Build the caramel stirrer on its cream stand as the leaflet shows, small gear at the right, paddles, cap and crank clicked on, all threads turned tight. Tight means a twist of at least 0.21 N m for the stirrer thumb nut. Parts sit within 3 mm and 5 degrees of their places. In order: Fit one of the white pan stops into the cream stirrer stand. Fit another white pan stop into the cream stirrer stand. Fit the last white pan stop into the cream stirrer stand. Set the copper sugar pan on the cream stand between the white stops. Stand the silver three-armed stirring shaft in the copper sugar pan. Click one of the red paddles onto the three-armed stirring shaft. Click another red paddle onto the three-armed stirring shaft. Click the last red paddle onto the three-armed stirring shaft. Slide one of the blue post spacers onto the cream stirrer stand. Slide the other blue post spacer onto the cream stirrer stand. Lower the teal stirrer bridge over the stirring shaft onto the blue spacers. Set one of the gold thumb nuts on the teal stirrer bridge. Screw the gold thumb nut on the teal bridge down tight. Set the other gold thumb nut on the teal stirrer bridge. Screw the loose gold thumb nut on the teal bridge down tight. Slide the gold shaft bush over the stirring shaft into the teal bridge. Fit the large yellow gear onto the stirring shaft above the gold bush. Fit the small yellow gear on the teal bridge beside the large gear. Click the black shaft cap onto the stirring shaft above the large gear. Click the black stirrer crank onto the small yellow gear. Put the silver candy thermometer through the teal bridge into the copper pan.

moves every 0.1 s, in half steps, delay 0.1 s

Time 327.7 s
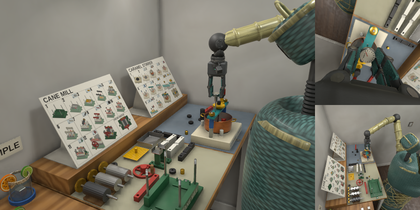C520 R569594549500600500408500540036e685509534

R497506499500502500500
hold
hold
R500502500
R500514500e503508510
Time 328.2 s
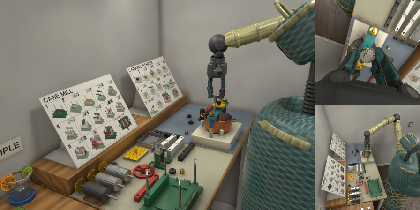C520 R569595549500600500408500540036e684509534

R500530500
R500542500
R500548500
R501540497e496510514
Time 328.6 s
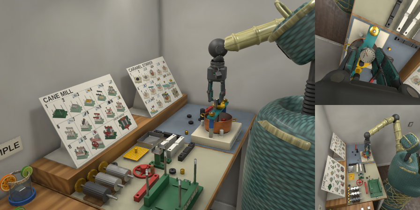C520 R569602549500600500408500540036e683511537

R499528498501500502513
R500514500
hold
hold
